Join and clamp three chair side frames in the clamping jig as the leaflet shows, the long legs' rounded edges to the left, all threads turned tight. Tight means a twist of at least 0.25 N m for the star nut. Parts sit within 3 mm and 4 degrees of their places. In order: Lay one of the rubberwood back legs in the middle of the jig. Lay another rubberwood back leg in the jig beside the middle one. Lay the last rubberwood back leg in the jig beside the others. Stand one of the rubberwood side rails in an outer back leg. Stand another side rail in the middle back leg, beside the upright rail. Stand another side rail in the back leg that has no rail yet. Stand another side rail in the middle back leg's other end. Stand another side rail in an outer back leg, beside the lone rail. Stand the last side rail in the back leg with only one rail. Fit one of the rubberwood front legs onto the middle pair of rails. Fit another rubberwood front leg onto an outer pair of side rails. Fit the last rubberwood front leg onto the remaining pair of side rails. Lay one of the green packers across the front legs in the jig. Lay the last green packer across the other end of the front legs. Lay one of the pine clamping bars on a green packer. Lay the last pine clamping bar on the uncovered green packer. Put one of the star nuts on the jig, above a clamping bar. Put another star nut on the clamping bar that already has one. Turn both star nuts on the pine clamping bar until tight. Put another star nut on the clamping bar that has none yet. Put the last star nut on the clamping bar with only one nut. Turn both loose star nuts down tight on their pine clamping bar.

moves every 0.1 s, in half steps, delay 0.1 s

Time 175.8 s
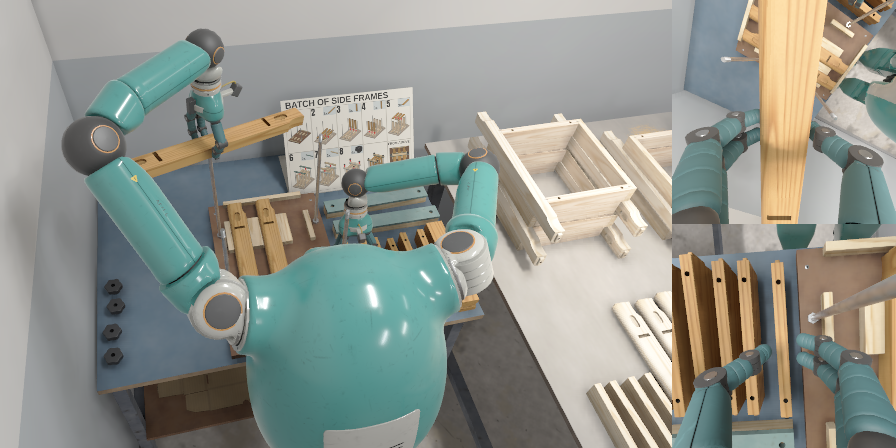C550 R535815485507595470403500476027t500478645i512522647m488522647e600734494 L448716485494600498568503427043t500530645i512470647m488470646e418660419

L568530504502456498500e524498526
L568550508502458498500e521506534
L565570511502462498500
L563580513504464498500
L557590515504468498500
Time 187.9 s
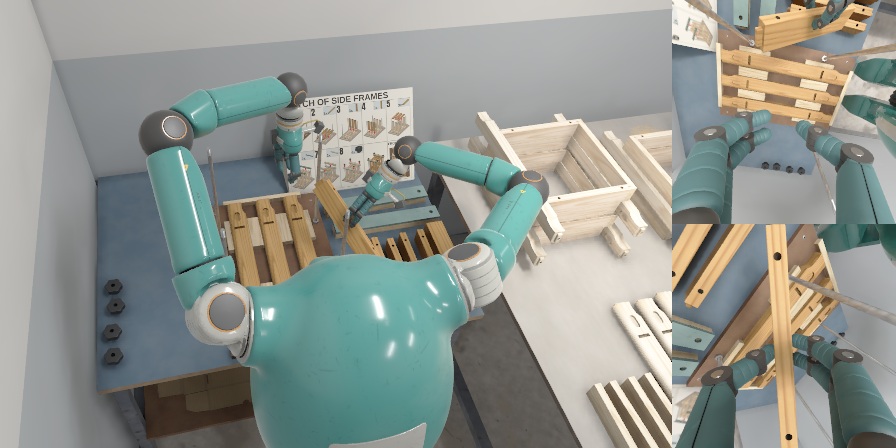C550 R529789500444578472469449420013t500484645i512514646m488514646e625735477 L490746498499600499535499406028t500523645i512478646m488478646e439677445

R435492505530478556500 L508500503
R434500501530478554500
R434506499534478553500
R434512497536480551500
R438518495537484547500e463582481
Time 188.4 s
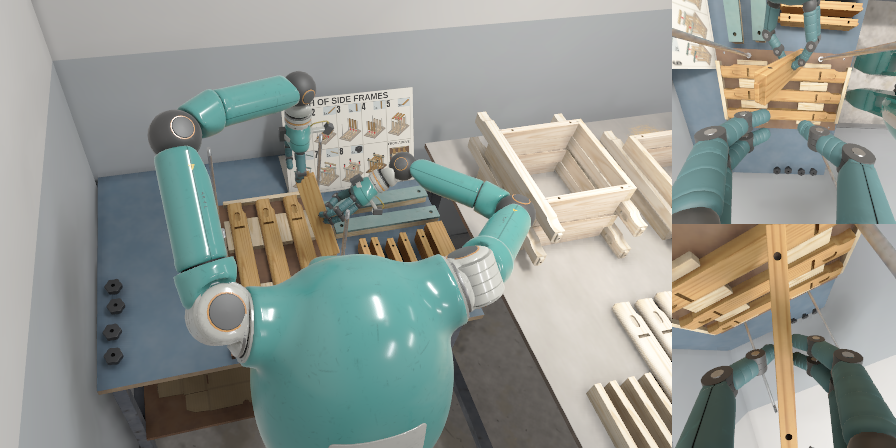C550 R510789501416548475514473405013t500484645i512514646m488514646e619758473 L494746498500600499525499403029t500524645i512477647m488477646e441678447

R448518494533490537500
R460514495526494526500
R478506496513498515500
R492502497
R500500500
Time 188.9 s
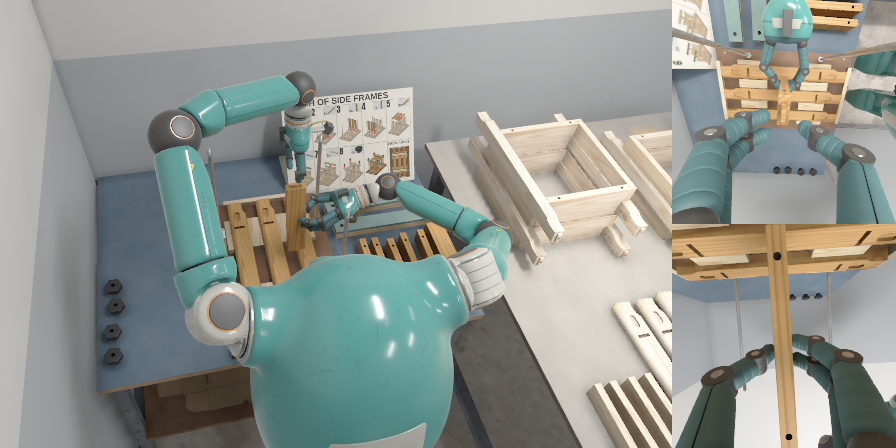C550 R499792500408531477524499403013t500484645i512514646m488514646e613769470 L494746498500600499526499403029t500524645i512477647m488477646e441678447

R500500500500500500500
L500504500
L498524500500502500500
L498544500502506498500
L498552500
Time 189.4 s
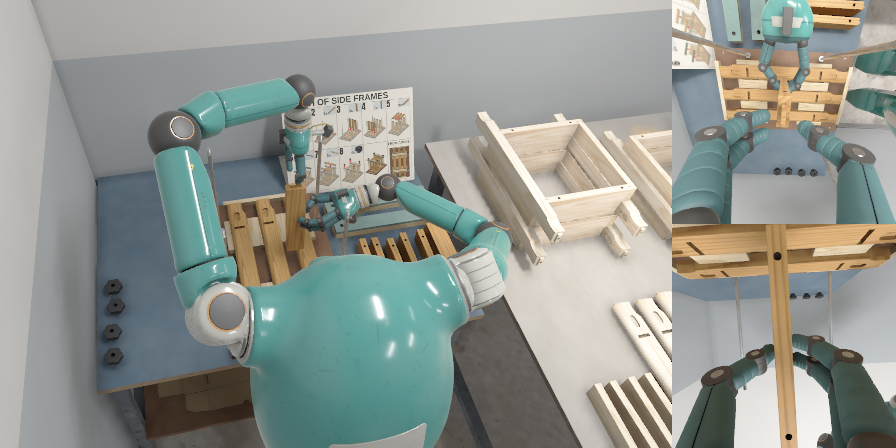C550 R499792500408530477524499403013t500484645i512514646m488514646e613769470 L494751498501600500524499403029t500524645i512477647m488477646e440680448

L498550500
L500546500e501514508
L502540500t500496500i500505500m500504500
L502524500t500495500
L500512500i500506500m500505500
